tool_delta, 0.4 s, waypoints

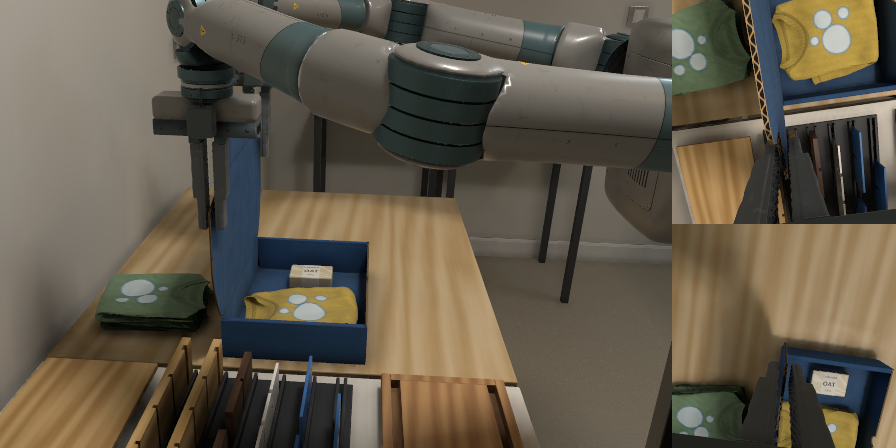R -136 323 1167, 0 100 1, 100 0 -6, 12. L -157 323 810, 0 100 0, 100 0 -5, 11. Base. Camera 557, 1 37 93, 100 -3 0

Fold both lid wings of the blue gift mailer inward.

R500503500500500511501 L500503500500500488500 B500500500
